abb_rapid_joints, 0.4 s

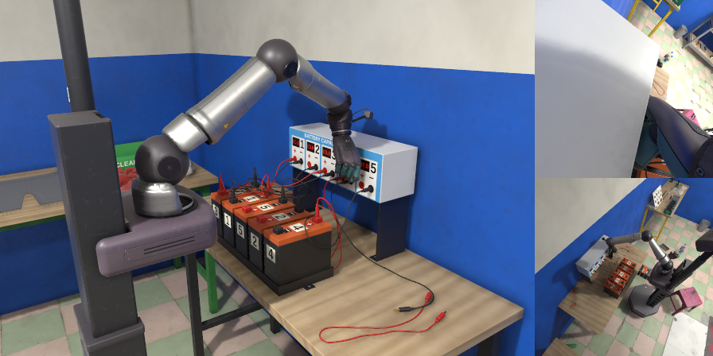R joints 4 56 27 63 -38 76 129, 655 71 1070, 7 34 -94, -19 -92 -35, 7, tips 12 31 106, 18 60 108, 6 45 63, -10 43 56, -22 42 51. Torso joints 829. Base. Camera -217 -892 1502, 49 81 -32, 85 -53 -2
MoveAbsJ [3.7,55.5,27.4,62.9,-38.4,76.5,128.8], vmax, fine, tool0;
g_MoveTo 6.6;
Set_thumb [12.2,31.1,105.6];
Set_index [18.2,60.4,107.9];
Set_middle [6.4,44.9,63.3];
Set_ring [-9.9,42.6,55.8];
Set_little [-22.1,41.9,51.0];
Set_torso [828.9];
Set_base [0.0,0.0,0.0];

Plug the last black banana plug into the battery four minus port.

MoveAbsJ [4.3,54.5,28.0,63.7,-38.4,77.0,128.7], vmax, fine, tool0;
g_MoveTo 6.0;
Set_thumb [17.1,31.6,106.4];
Set_index [17.4,62.0,108.2];
Set_middle [6.4,43.9,73.7];
Set_ring [-9.9,40.6,62.8];
Set_little [-22.0,40.0,56.0];
Set_base [-0.3,-0.1,0.0];
